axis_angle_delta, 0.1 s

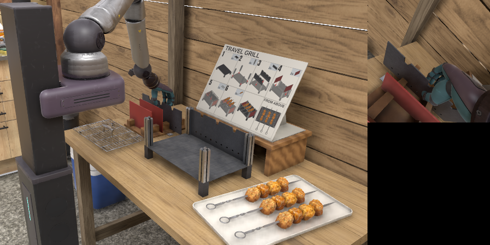R 549 318 97, 7 2 -100, 98 21 7, 28, tips 15 25 124, 21 68 125, 4 68 126, -13 69 122, -27 71 109. Base. Camera -404 -1077 686, 57 73 -37, 79 -61 2

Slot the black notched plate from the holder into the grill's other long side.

position: 0.0 0.0 0.0; gripper: 1.7; thumb: 0.0 0.5 0.0; index: 0.0 -0.5 0.0; middle: 0.0 -0.6 0.0; ring: 0.0 -0.6 0.0; little: 0.0 -0.5 0.0
base: 0.0 0.0 0.0
